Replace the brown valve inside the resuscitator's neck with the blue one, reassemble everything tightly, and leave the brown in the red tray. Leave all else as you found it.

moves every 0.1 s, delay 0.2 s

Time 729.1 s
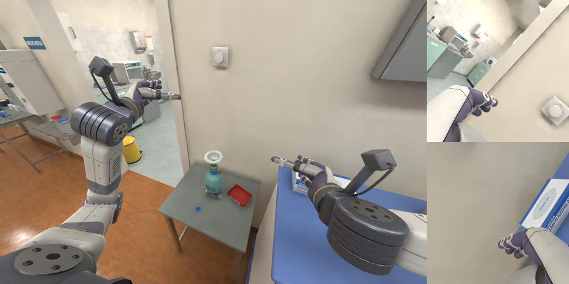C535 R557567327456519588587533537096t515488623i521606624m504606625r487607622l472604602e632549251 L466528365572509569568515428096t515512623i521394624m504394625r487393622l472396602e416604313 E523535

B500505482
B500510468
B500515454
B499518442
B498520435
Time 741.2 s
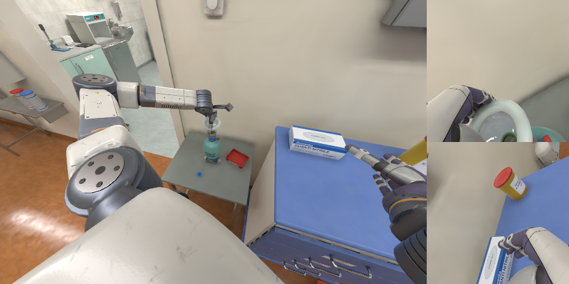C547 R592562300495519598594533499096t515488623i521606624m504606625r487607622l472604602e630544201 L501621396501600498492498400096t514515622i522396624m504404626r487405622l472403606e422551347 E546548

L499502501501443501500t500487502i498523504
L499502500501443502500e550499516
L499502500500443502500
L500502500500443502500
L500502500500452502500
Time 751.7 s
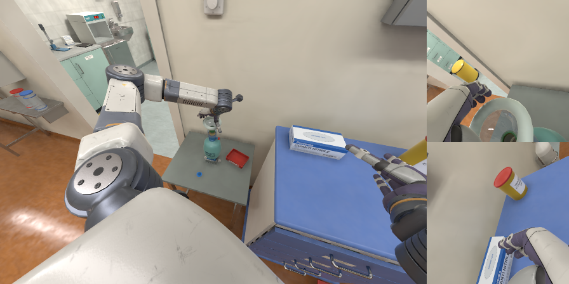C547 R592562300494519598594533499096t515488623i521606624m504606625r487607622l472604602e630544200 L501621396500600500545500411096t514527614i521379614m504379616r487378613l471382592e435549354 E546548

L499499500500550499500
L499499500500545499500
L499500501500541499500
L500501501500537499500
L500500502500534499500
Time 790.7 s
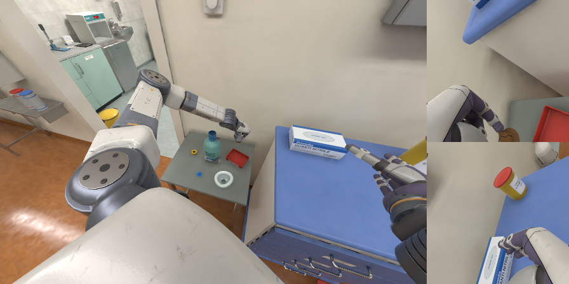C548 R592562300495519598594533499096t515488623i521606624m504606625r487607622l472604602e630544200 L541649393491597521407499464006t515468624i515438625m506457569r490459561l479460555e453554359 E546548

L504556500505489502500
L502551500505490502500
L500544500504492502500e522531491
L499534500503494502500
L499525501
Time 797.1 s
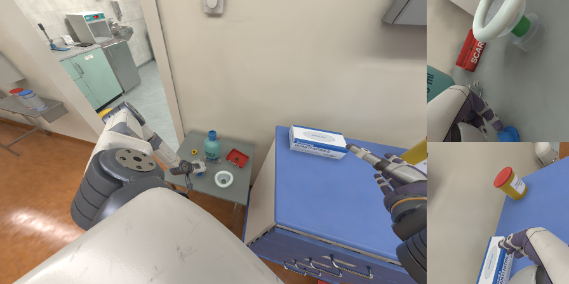C548 R592562300494519598594533499096t515488623i521606624m504606625r487607622l472604602e630544200 L481695365488596527409500459010t515471624i515436625m506457574r490460566l479461560e428575346 E546548

L500498500t500499499i500502499
L500494500t500497499i500504499m500500498r500500498l500500498
L500489500m500500497r500500497
L500484500t501494499i501505499l500500497
L500477500m500500497r500500497
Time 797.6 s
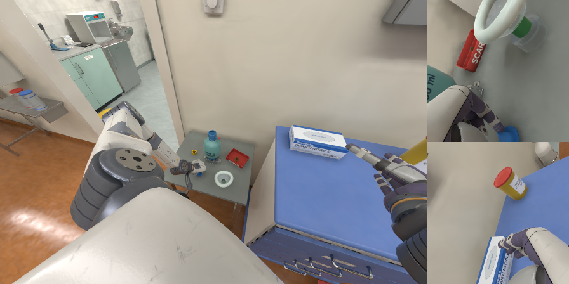C548 R592562300494519598594533499096t515488623i521606624m504606625r487607622l472604602e630544200 L481694365488596527409500459007t515470624i515439625m506457574r490460566l479461559e427574346 E546548

L500471500m500500497l500500498
L500462501t500495499r500499498l500499498
L501454501
L501449502
L502448502
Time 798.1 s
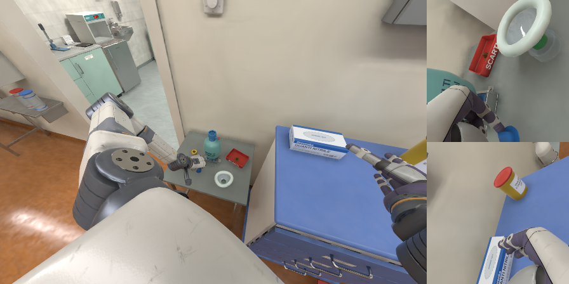C548 R592562300494519598594533499096t515488623i521606624m504606625r487607622l472604602e630544200 L481681365488596527409500459007t515469624i516440626m506456569r490460562l479460556e420564344 E546548

L502447503
L503448504
L504448506
L505449508e483482480
L507450510e487485483
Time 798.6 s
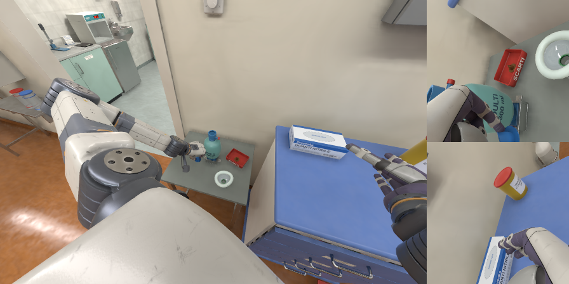C548 R592562300494519598594533499096t515488623i521606624m504606625r487607622l472604602e630544200 L482653367488596527409500459007t515469624i516440626m507456569r490459561l478460555e406550334 E546548

L509451513
L513455519
L518461526
L523475533
L526489538
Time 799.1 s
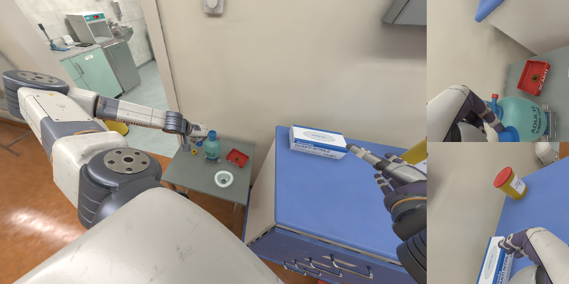C547 R592561300494519598594533499096t515488623i521606624m504606625r487607622l472604602e630544200 L486627373488595527409500459007t515469624i516440626m507456569r490459561l478460555e401542327 E546548

L525498537
L522500532
L517501525
L513501518
L507502510t501495499
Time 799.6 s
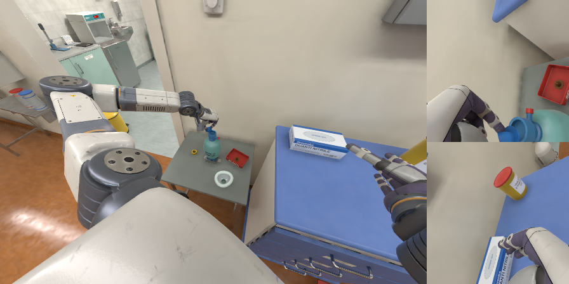C548 R592562300495519598594533499096t515488623i521606624m504606625r487607622l472604602e630544200 L498621390488596526409500459007t515469624i516440626m507456569r490459561l478460555e409549337 E546548

hold
hold
hold
hold
hold
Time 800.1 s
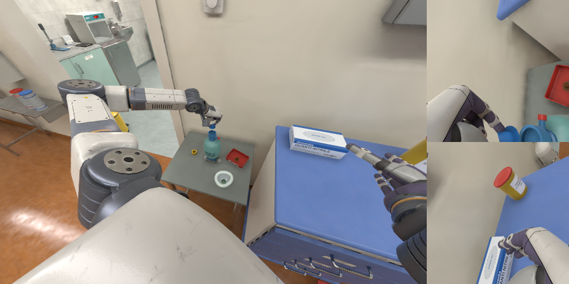C548 R592562300494519598594533499096t515488623i521606624m504606625r487607622l472604602e630544200 L502621396488596527409500459007t515469624i516440626m507456569r490459561l478460555e413552340 E546548

L500508499501500500500
L500517499
L500521499
L500519499501500500500
L501516499
L500514499
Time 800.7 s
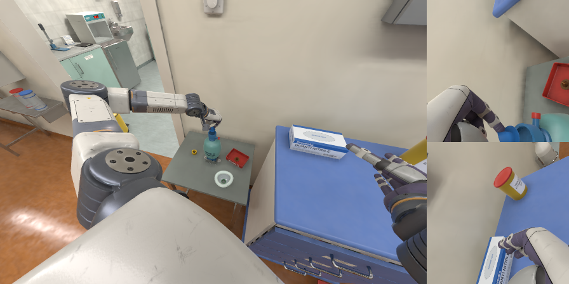C548 R592562300494519598594533499096t515488623i521606624m504606625r487607622l472604602e630544200 L501627395488595528409500459007t515469624i516440626m507456569r490459561l478460555e414553341 E546548

L500511500
L500508500
hold
hold
hold
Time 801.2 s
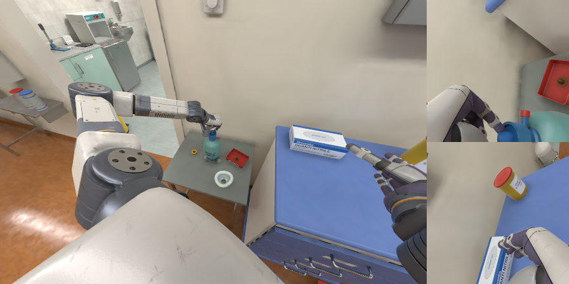C548 R592562300494519598594533499096t515488623i521606624m504606625r487607622l472604602e630544200 L502633395488595529409501459007t515469624i516439626m507456569r490459561l478460555e415555342 E546548

Lt501498499i500502499
L500499500t499500500i500501500
L500498500t500502500i500498500
L500497500t500505500i500496500
L499491500t500511500i499488499m500500501r500500501l500500501
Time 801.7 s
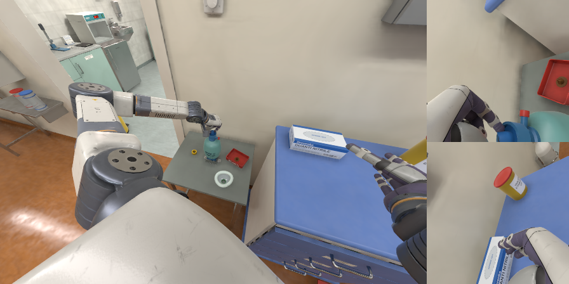C548 R592562300494519598594533499096t515488623i521606624m504606625r487607622l472604602e630544200 L502633395488595529409501459007t515470624i516438626m507456569r490459561l478460555e415555342 E546548

L498486501t500523500i499477500m500500502r500500502l500501502
L488487505500499500500i500478500m500501503r500501503l501502503
L477493509500497500500t500513500i500486500m500500504r500501503l501501503
L466497514500494500500l500500502
L459501517501492501500m500499502r500500502
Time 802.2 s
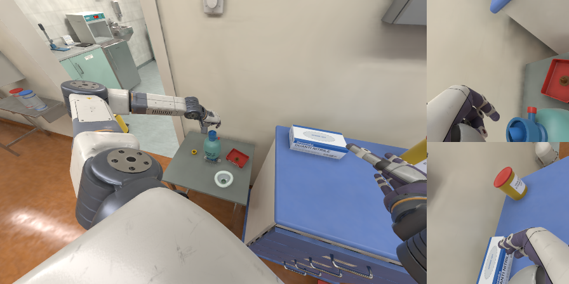C548 R592562300494519598594533499096t515488623i521606624m504606625r487607622l472604602e630544200 L498629396488595528409501458040t515491624i515416626m507457571r490460563l479461557e413553341 E546548

L456510518501490501500l500500501
L459520516501490501500m500500501
L468532513501489500500
L476542510501489500500
L484549507500489501500
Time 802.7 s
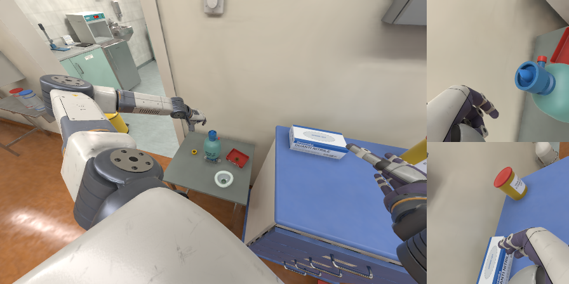C547 R592561300494519598594533499096t515488623i521606624m504606625r487607622l472604602e630544200 L478634405482595527417500445044t515493624i515413626m506456574r490460566l479461559e408548336 E546548

L489552506500490501500
L493552504501490501500
L495552503501489501500
L497551502501489501500e522529512
L498549501501490501500e524530511
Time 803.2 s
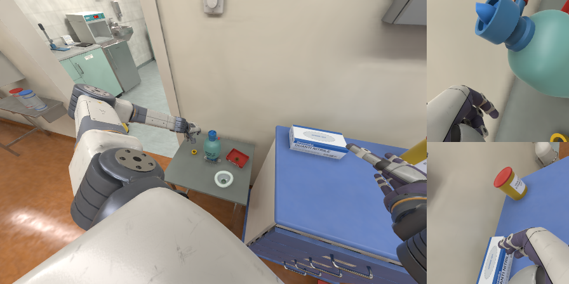C548 R592562300495519598594533499096t515488623i521606624m504606625r487607622l472604602e630544200 L470659407476594524429500430043t515493624i515413626m506457574r490460566l479461559e414557341 E546548

L499543501501491500500e522528508
L499538500501492500500
L500530500501495500500
L500522500500497501500
L500512500
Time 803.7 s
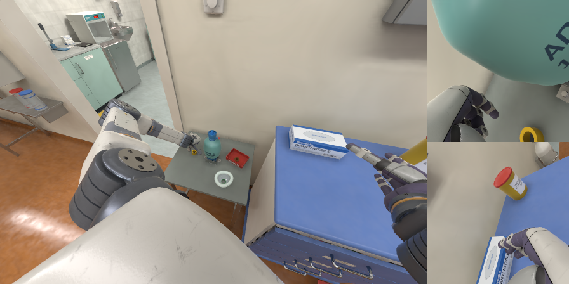C548 R592561300495519598594533499096t515488623i521606624m504606625r487607622l472604602e630544200 L469682408472594521441500419043t515493624i515413626m506457574r490460566l479461559e425572346 E546548

L500504500
hold
hold
L500509500t500489500i500511500
L500518501
L500521501t500489500i500511500
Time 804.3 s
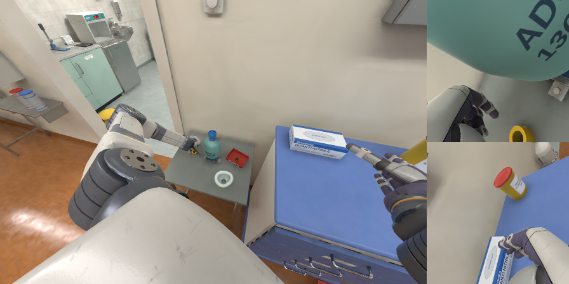C547 R592561300494519598594533499096t515488623i521606624m504606625r487607622l472604602e630544200 L469687408471594520442500418043t515493624i515414626m506457574r490460566l479461559e429577346 E546548

L500517501t500491500i500512500
L500510500t500491500i500512500
Lt500491500i500506500
Lt500500499i500503499
Lt501497499i501507498m500500498r500500499l500500499
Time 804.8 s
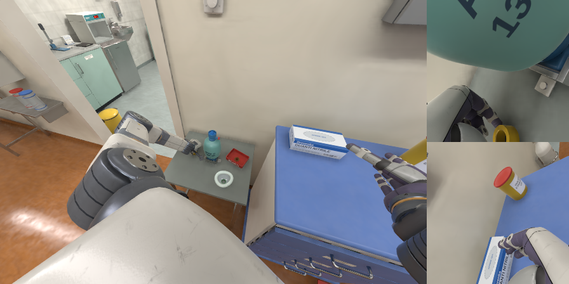C548 R592561300494519598594533499096t515488623i521606624m504606625r487607622l472604602e630544200 L469695408471594520442500418019t515478625i515431626m507457574r490460566l479461559e432583345 E546548

Lt500496499i501509498m500500497r500500497l500500497
Lt501493499l501500497
Lt501492499m500500497r500500497
Lm500500497r500500497l501499498
L500497500m500500497l500500498
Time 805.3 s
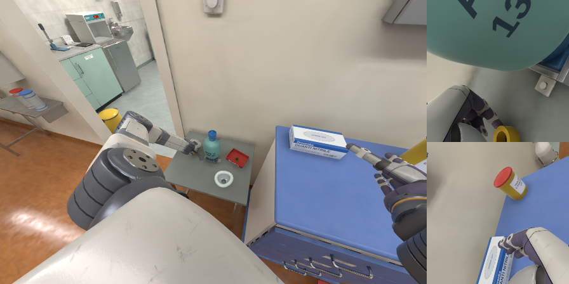C548 R592561300494519598594533499096t515488623i521606624m504606625r487607622l472604602e630544200 L469695408471594520442500418019t515479624i515433625m507456572r491460563l479461557e432583345 E546548

L500494500i501507499m500500497r499500497l500500498
L500489500m500500497l500500498
L500484500
L500475500m500500497r500499498l500499498
L500467500
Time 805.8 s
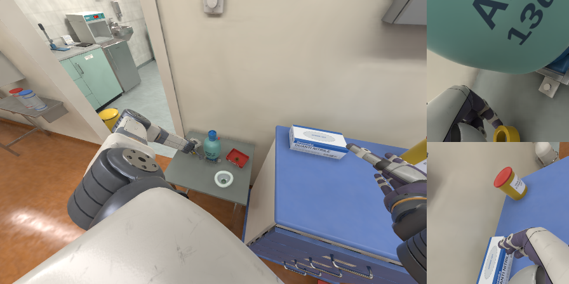C548 R592561300494519598594533499096t515488623i521606624m504606625r487607622l472604602e630544200 L469692408471594520442500419019t515478625i515433626m507456567r490460559l479460554e431581346 E546548

L500456500
L501448500
L503443499t500492498m500499500r500498499l500499500
L504443498
L505443498
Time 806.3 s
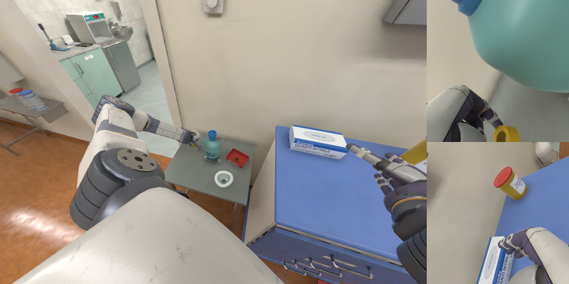C548 R592561300494519598594533499096t515488623i521606624m504606625r487607622l472604602e630544200 L469671408471593520442500418019t515478624i515433626m507456564r490459558l479460552e423568345 E546548

L506443498
L508443497
L511443496
L517445494
L523451491
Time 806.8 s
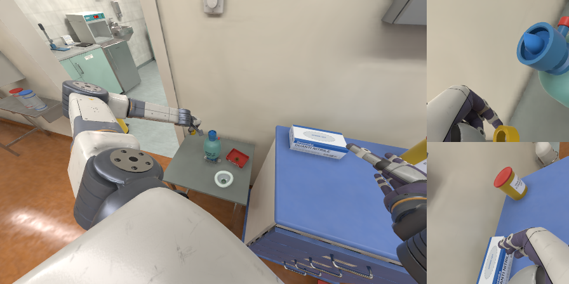C548 R592561300494519598594533499096t515488623i521606624m504606625r487607622l472604602e630544200 L473641407471594520442500418019t515478624i515433626m507455564r490457557l478459552e413554340 E546548

L534463487
L542477484500500500500
L545491483
L541498484
L533502487e520510515
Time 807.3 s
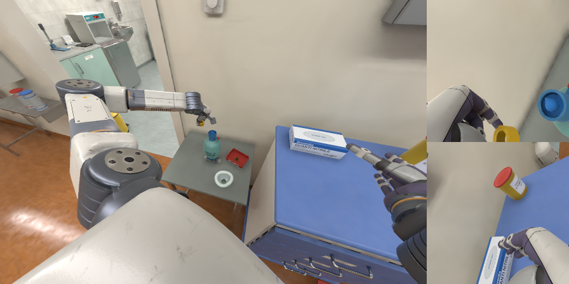C547 R592561300495519598594533499096t515488623i521606624m504606625r487607622l472604602e630544200 L489621400471594521442500419019t515478624i515433626m507455564r490457557l478459552e413552340 E546548

L524502490
L513501495
hold
hold
L500500500
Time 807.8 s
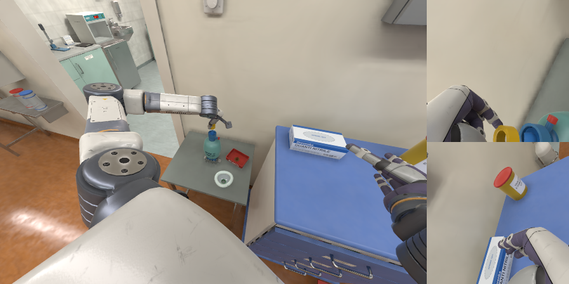C548 R592562300495519598594533499096t515488623i521606624m504606625r487607622l472604602e630544200 L502622395471593521442500418019t515478624i515433626m507455564r490457557l478459552e422557347 E546548

hold
L501505500
L501513500
L500519501
L500520501
L500519501t501493499i501508498
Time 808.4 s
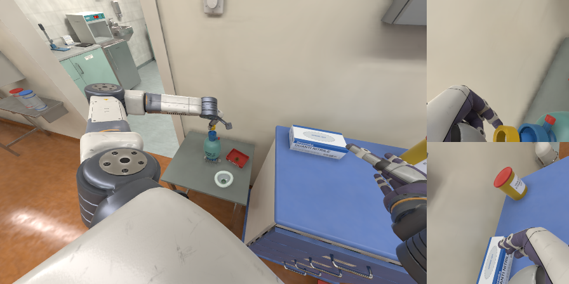C547 R592562300494519598594533499096t515488623i521606624m504606625r487607622l472604602e630544200 L502624395471594520442500418019t515478624i515433626m507455564r490457557l478459552e423558347 E546548

L501515500
L500512500
L500508500
L500504500
hold
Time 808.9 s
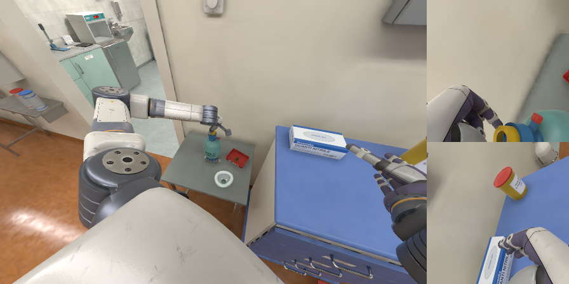C548 R592562300494519598594533499096t515488623i521606624m504606625r487607622l472604602e630544200 L502633395471594520442500418019t515478624i515433626m507455564r490457557l478459552e424561348 E546548

hold
Lt500497499i500504499
L500499500t500499500i500501500
Lt500502500i500498500
L500497500t500504500i500495500
L500492500t500510500i500486500m500501502r500501502l500500502
L500487498t500522500i500476499m500501505r500502503l501502503
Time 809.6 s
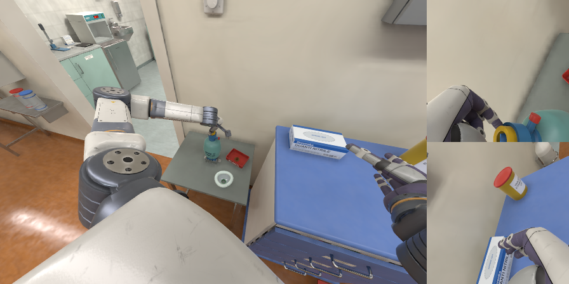C548 R592562300494519598594533499096t515488623i521606624m504606625r487607622l472604602e630544200 L502634395471594520442500419022t515480624i515432626m507455564r490457557l478459552e425561348 E546548

L503489488499498499500t500530499i500469499m500500506r500503504l500501503
L508494477499495498500i500475498m499500506r500503504l501502503
L512498466498490497500t500512498m499500505r500502503l501502503
L514499460497486495500r500500502l501501503
L514499457497484494500m500500502r500500502
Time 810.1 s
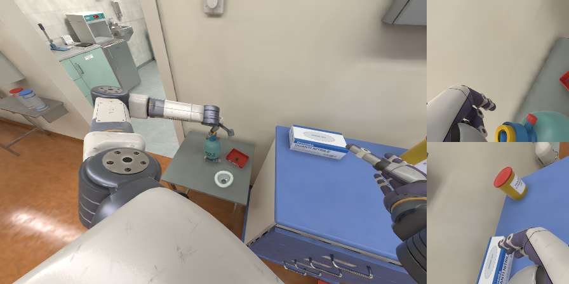C548 R592562300494519598594533499096t515488623i521606624m504606625r487607622l472604602e630544200 L504629389472594518446500416070t515511623i515397624m506456571r490461562l479461556e424560348 E546548

L514500456497483494500
L514504456497483494500r500500502l500500501
L514509457497483494500r500499501l500500501e525517508
L513518460498483494500e526520507
L511526464499483494500r500499501
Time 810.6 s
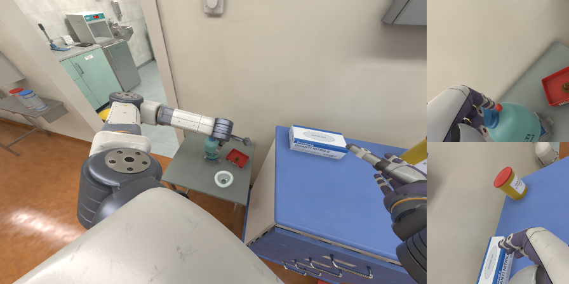C547 R592562300495519598594533499096t515488623i521606624m504606625r487607622l472604602e630544200 L512630366480598506473500404071t515512623i515395624m506456574r490461565l479461559e432567351 E546548

L508535471499483494500
L506540478499483493500
L504544484500484493500
L503546488500484493500
L502542493501486494500e510523492
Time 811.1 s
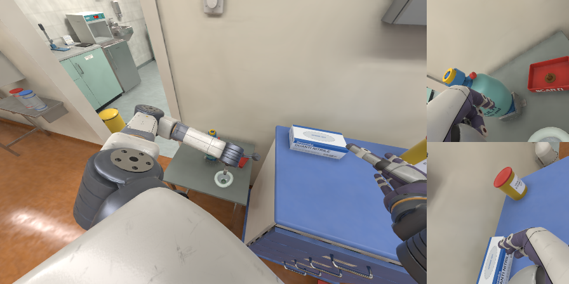C548 R592562300494519598594533499096t515488623i521606624m504606625r487607622l472604602e630544200 L517646350491600500503500400071t515512623i515395624m506456574r490460566l479461559e444580352 E546548

L500537496501488495500e508518493
L500529498501492497500e506513494
L500522499500495498500
L500512500
L500505500
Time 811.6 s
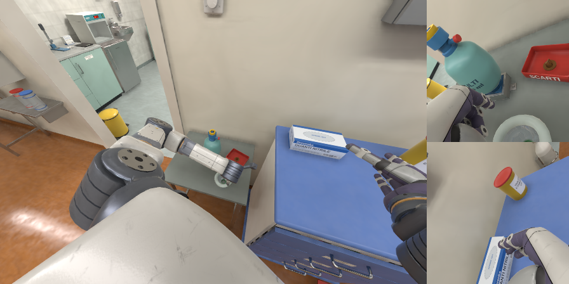C548 R592562300495519598594533499096t515488623i521606624m504606625r487607622l472604602e630544200 L518666347499600500524500403071t515512623i515395624m506456574r490460566l479461559e449591348 E546548

hold
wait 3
Lt500502500i501497499m500500502
Lt500509496i502490495m499493517r500502507l500500503
Lt499516491i504481489m498466538r497486534l500498522
Lt499520487i505480486m498436537r495448548l496473543
